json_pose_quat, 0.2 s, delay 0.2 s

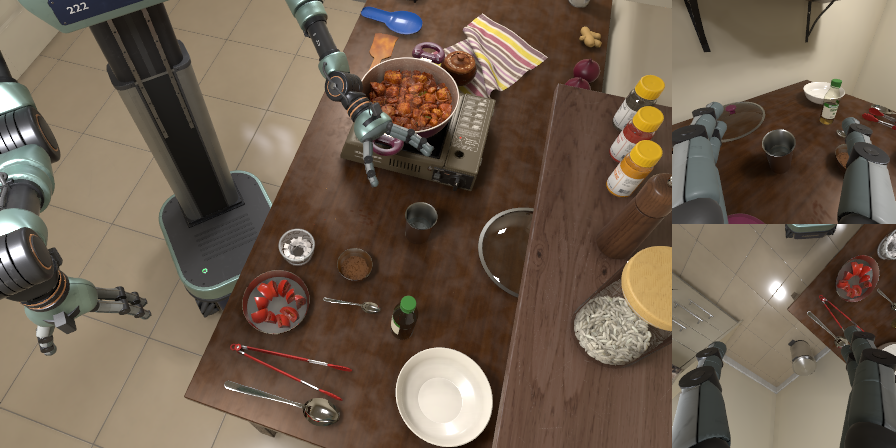R 657 -237 1163, 0 0 -100, 0 100 0, 126, tips 0 -75 146, 12 74 147, -12 74 147. L 497 420 982, 97 12 -21, 11 -99 -7, 126, tips 0 75 145, 12 -74 147, -12 -74 147. Camera 1066 5 1938, -45 20 -87, 44 90 -3
{"right": {"position": [0.657, -0.237, 1.163], "rotation": [0.001, 0.000, -1.000, 0.001], "gripper": 0.126, "thumb": [0.000, -0.075, 0.146], "index": [0.012, 0.074, 0.147], "middle": [-0.012, 0.074, 0.147]}, "left": {"position": [0.497, 0.420, 0.982], "rotation": [0.059, -0.776, -0.021, -0.627], "gripper": 0.126, "thumb": [0.000, 0.075, 0.145], "index": [0.012, -0.074, 0.147], "middle": [-0.012, -0.074, 0.147]}}

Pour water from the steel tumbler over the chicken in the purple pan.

{"right": {"rotation": [0.001, 0.000, -1.000, 0.000]}, "left": {"position": [0.493, 0.423, 0.977], "rotation": [0.074, -0.774, -0.025, -0.628]}}
